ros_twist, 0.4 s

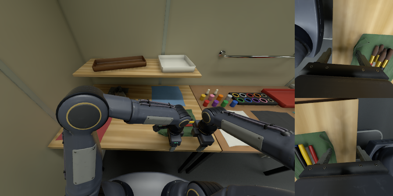R 294 -266 14, 0 0 -100, -100 0 0, 80. L 295 -125 15, 0 0 -100, 100 0 0, 80. Base. Head 0 42. Camera 55 -1 549, 74 0 -67, 0 -100 0

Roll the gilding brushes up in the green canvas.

right_twist: {linear: {x: -0.028, y: -0.001, z: 0.001}, angular: {x: 0.00, y: 0.00, z: 0.00}}
right_gripper: {position: 0.080}
left_twist: {linear: {x: -0.029, y: 0.000, z: -0.001}, angular: {x: 0.00, y: 0.00, z: 0.00}}
left_gripper: {position: 0.080}
cmd_vel: {linear: {x: 0.000, y: 0.000}, angular: {z: 0.000}}
head: {pan: 0.00, tilt: 0.00}
